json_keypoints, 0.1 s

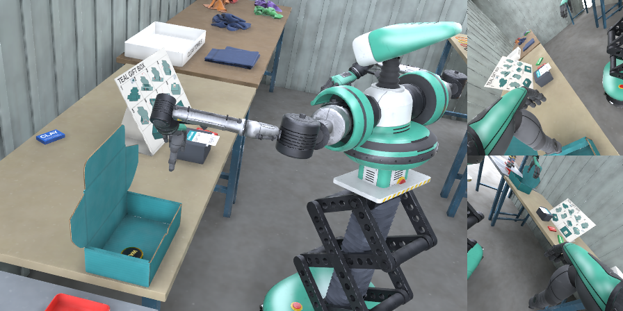R 422 -220 950, 4 17 -98, 26 95 18, 86, tips 15 -4 125, 21 97 126, 4 97 126, -12 98 121, -27 98 106. L 232 656 1009, 3 -4 -100, -71 70 -5, 87, tips 15 4 124, 21 -97 126, 4 -97 125, -12 -98 121, -28 -98 106. Base. Camera -723 1269 1683, 66 -57 -50, -59 -80 12
{"right": {"points": [417.8, -240.9, 1067.7, 408.7, -270.8, 940.3, 436.0, -169.7, 959.0], "thumb": [14.8, -4.2, 124.6], "index": [20.8, 97.3, 125.5], "middle": [3.6, 97.2, 125.6], "ring": [-12.2, 97.8, 121.4], "little": [-27.3, 98.2, 105.5]}, "left": {"points": [228.1, 660.7, 1128.5, 193.8, 693.4, 1006.0, 269.8, 618.8, 1011.2], "thumb": [15.1, 4.3, 124.5], "index": [21.2, -97.3, 125.8], "middle": [4.2, -97.3, 125.2], "ring": [-12.3, -97.7, 121.5], "little": [-27.7, -97.9, 105.6]}, "base": [0.0, 0.0, 0.000]}

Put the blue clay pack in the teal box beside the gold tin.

{"right": {"points": [417.2, -240.6, 1068.0, 408.1, -270.6, 940.5, 435.4, -169.2, 959.3], "thumb": [14.9, -4.3, 124.6], "index": [20.5, 97.6, 125.4], "middle": [3.6, 96.9, 125.5], "ring": [-12.2, 97.4, 122.0], "little": [-27.3, 98.9, 105.4]}, "left": {"points": [227.3, 661.2, 1128.3, 193.0, 693.8, 1005.8, 269.1, 619.3, 1011.1], "thumb": [14.9, 4.4, 124.5], "index": [21.2, -97.5, 125.8], "little": [-27.5, -97.6, 105.7]}, "base": [25.0, -42.5, -0.001]}
